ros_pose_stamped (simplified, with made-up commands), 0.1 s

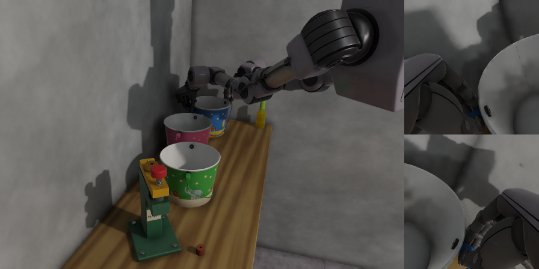R 748 -98 139, 8 15 -99, 99 -9 7, 7, tips 16 34 125, 21 57 125, 5 56 125, -12 43 56, -28 40 51. L 760 117 138, 11 -18 -98, -99 -6 -10, 8, tips 15 -33 124, 21 -55 126, 5 -56 125, -12 -43 56, -28 -40 51. Base. Camera -403 863 627, 74 -53 -41, -56 -83 4
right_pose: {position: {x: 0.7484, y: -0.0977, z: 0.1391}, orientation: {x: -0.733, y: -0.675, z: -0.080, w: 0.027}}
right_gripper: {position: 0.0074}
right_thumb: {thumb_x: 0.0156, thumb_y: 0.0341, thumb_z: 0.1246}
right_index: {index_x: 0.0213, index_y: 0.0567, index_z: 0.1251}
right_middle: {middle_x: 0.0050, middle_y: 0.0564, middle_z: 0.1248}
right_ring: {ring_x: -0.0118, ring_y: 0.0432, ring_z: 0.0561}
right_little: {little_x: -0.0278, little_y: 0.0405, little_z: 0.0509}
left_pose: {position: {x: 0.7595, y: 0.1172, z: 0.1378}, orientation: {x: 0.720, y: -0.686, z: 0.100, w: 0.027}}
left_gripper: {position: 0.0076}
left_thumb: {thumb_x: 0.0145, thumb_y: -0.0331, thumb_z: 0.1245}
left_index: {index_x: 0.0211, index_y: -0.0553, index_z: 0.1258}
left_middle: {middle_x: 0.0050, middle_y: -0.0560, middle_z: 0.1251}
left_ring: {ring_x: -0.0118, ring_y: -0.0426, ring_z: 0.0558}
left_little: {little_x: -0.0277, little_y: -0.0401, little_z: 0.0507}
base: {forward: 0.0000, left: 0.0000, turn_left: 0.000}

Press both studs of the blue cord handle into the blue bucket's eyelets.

right_pose: {position: {x: 0.7479, y: -0.0991, z: 0.1392}, orientation: {x: -0.734, y: -0.674, z: -0.081, w: 0.029}}
right_gripper: {position: 0.0000}
right_thumb: {thumb_x: 0.0228, thumb_y: 0.0702, thumb_z: 0.1065}
right_index: {index_x: 0.0193, index_y: 0.0369, index_z: 0.1156}
right_middle: {middle_x: 0.0050, middle_y: 0.0394, middle_z: 0.1155}
right_ring: {ring_x: -0.0117, ring_y: 0.0432, ring_z: 0.0561}
right_little: {little_x: -0.0276, little_y: 0.0406, little_z: 0.0509}
left_pose: {position: {x: 0.7590, y: 0.1189, z: 0.1360}, orientation: {x: 0.720, y: -0.686, z: 0.100, w: 0.029}}
left_gripper: {position: 0.0000}
left_thumb: {thumb_x: 0.0213, thumb_y: -0.0695, thumb_z: 0.1072}
left_index: {index_x: 0.0191, index_y: -0.0353, index_z: 0.1166}
left_middle: {middle_x: 0.0050, middle_y: -0.0374, middle_z: 0.1145}
left_ring: {ring_x: -0.0116, ring_y: -0.0427, ring_z: 0.0557}
left_little: {little_x: -0.0274, little_y: -0.0397, little_z: 0.0509}
